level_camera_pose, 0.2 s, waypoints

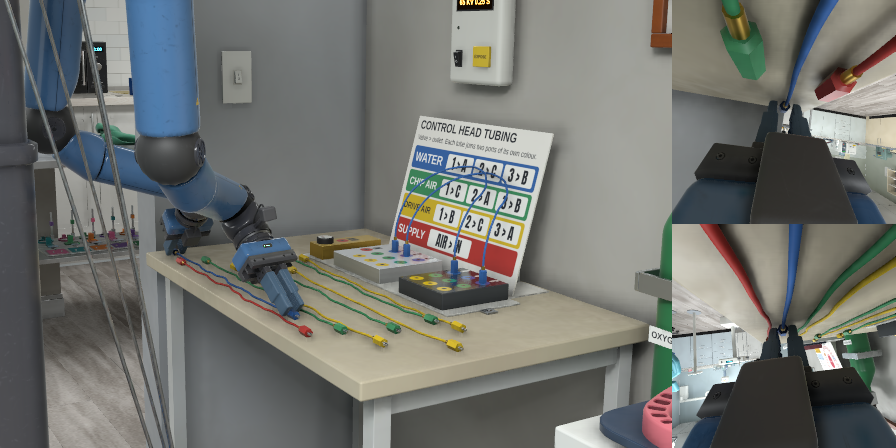R -74 445 1539, 48 67 -57, 76 1 65, 14. L -340 446 1986, -37 67 65, -86 1 -50, 20. Base. Camera 466, 0 20 98, 100 -1 0
R481611635548567443576501565014 L415612746463567565414501450020 B500500500

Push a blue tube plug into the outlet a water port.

R482611635548567443576500565000 L415611746463567564414500450000 B500501500
